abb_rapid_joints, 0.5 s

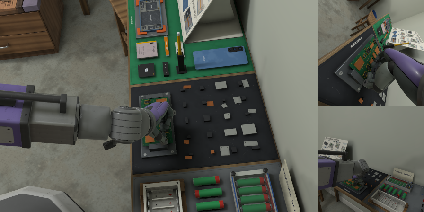R joints 15 72 69 42 -55 -120, 653 -58 29, 42 -18 -89, 24 97 -9, 6, tips 18 30 104, 18 65 105, 7 36 86, -9 31 78, -18 32 70. Torso joints 698. Base. Camera 553 -608 908, 10 58 -81, 95 -30 -10
MoveAbsJ [14.6,71.7,69.0,41.6,-54.8,-120.4], vmax, fine, tool0;
g_MoveTo 5.9;
Set_thumb [17.6,29.7,103.5];
Set_index [17.9,65.2,105.4];
Set_middle [6.6,36.0,86.2];
Set_ring [-9.0,31.1,78.3];
Set_little [-18.1,32.1,69.8];
Set_torso [698.4];
Set_base [0.0,0.0,0.0];

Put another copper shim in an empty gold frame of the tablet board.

MoveAbsJ [13.8,71.4,70.5,41.5,-54.0,-119.9], vmax, fine, tool0;
Set_thumb [17.6,29.6,103.5];
Set_index [17.9,65.1,105.4];
Set_middle [6.5,36.1,86.5];
Set_ring [-9.1,30.9,77.5];
Set_little [-17.7,32.5,70.7];
Set_base [0.2,0.0,0.0];
